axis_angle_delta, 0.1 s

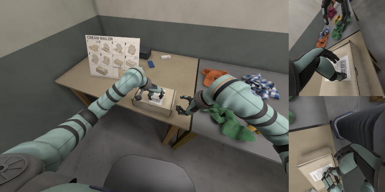R 428 -102 166, 72 42 -55, -64 9 -76, 35, tips 12 16 104, 17 63 106, 3 63 105. L 482 19 103, 5 -1 -100, -34 94 -2, 43, tips 13 -11 104, 18 -67 106, 3 -68 105. Base. Head 10 44. Camera 156 14 551, 59 13 -80, 17 -98 -3

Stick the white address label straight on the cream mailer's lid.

right position: -0.1 0.0 0.0; rotation: -0.04 -0.90 -0.43 0.1; gripper: 3.4; thumb: 0.0 0.0 0.0; index: 0.0 0.0 0.0; middle: 0.0 0.0 0.0
left position: -0.2 -0.1 -0.9; rotation: -0.65 -0.67 -0.35 0.1; gripper: 4.1; thumb: 0.0 -0.1 0.0; index: 0.0 0.1 0.0; middle: 0.0 0.2 0.0
base: 0.0 0.0 0.0
